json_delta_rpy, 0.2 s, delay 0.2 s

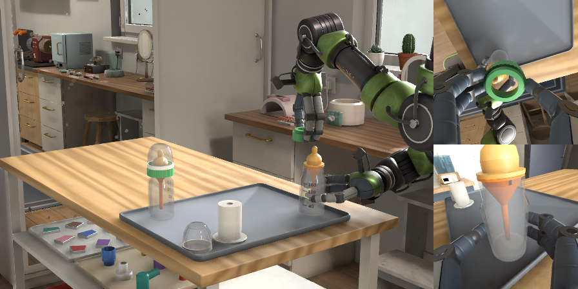R 482 171 49, 55 82 -17, 83 -55 0, 51, tips 0 -33 145, 12 35 146, -12 35 146. L 509 179 190, 0 0 -100, 91 -42 0, 52, tips 0 34 145, 12 -35 146, -12 -35 146. Base. Camera -556 1227 497, 78 -58 -22, -60 -80 0

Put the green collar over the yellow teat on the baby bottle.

{"right": {"position": {"x": 0.3, "y": 0.2, "z": -0.4}, "grip": 0.28}, "left": {"position": {"x": -0.8, "y": -0.2, "z": -0.1}, "grip": 0.30}}
